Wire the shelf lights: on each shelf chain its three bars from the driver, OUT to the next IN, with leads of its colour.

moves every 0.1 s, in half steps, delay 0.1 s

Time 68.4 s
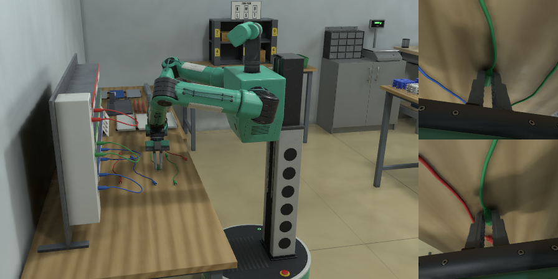C520 R428708805495591541401500488012e446615863 L441708723507591460599499515012e458603673

R499492497500498500500 L499492497
R500476491499494502500 L500476491499506502500
R498458479500488504500 L500458480499512502500
R494442460499478506500e490466478 L496442461500520504500
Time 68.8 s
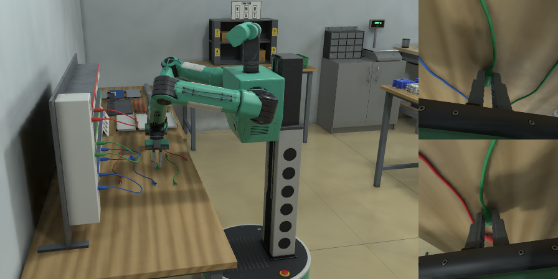C520 R427703803492591540401498483012e446613862 L440704721504591459600501510012e459599670

R487432439499468506500e484458464 L492434441500528509500
R482428421498462508500e480458453 L486430425499536511500
R477428408498456510500 L480428414499540511500
R476432401496454509500 L479430411502542510500
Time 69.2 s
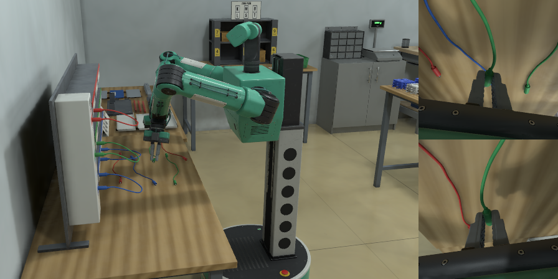C520 R424690790478591535409493460012e444605856 L437691708489591460599507488012e465589660

R477436397494454508500 L479434411502542510500e569450404
R478438395494456508500 L478438415502540510500
R476440394492456507500e488468446 L478438419502540510500
R477442392490456507500e489470447 L476440423504538511500e579512387
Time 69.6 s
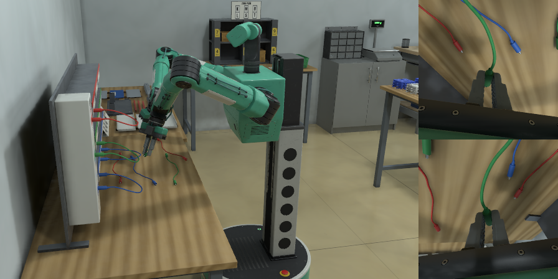C520 R418676767462590521428486432012e440598844 L432677689471590469589514458012e480577638

R478442391490458507500 L476442423505538509500e583528387
R478444391491458505500 L477448426505538509500e585520407
R477446392491458505500 L475446431505538509500
R479448393491460505500 L475446435506538507500e580536427
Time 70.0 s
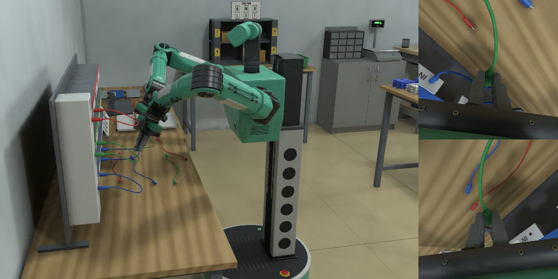C520 R413664743455589501455478414012e438592832 L426665673458589484572522434012e499579615

R481448390491458505500 L473446435506538507500e574554431
R479448389489458504500 L473450435506536507500
R479448389488460501500 L470450436506536505500
R477452392489460499500 L468450441506536505500
